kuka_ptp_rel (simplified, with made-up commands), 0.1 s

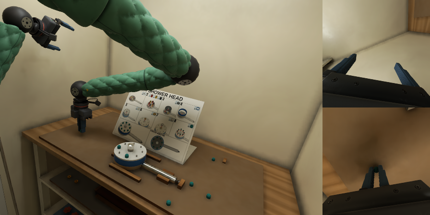R joints 62 45 -100 114 -122 73 112, 583 -151 44, 0 0 -100, -58 -81 0, 14. L joints 13 -5 -29 136 -11 -73 65, 665 -44 472, 93 -31 -22, 0 58 -82, 110. Torso joints 924. Base. Camera -243 -488 486, 95 -6 -32, -2 -99 12

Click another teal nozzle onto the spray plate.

R: PTP_REL {A1 0.21, A2 3.06, A3 -0.40, A4 2.29, A5 -0.28, A6 -0.41, A7 -0.65}
R: GRIP(0.0)
L: PTP_REL {A1 0.08, A2 -0.03, A3 0.03, A4 0.03, A5 0.04, A6 -0.11, A7 -0.02}
SET_torso({t1 -0.8})
